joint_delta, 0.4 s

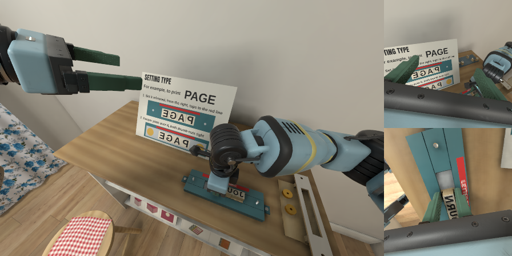R joints 112 27 -87 119 -98 95 21, 403 -77 856, 1 -3 -100, 94 -34 2, 27. L joints 95 42 -18 132 -103 79 18, 468 141 1196, 63 -71 -31, -77 -63 -11, 110. Torso joints 365. Base. Camera 213 2 1274, 75 2 -66, 2 -100 0

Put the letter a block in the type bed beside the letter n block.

R529515529502544523462500 B500500500
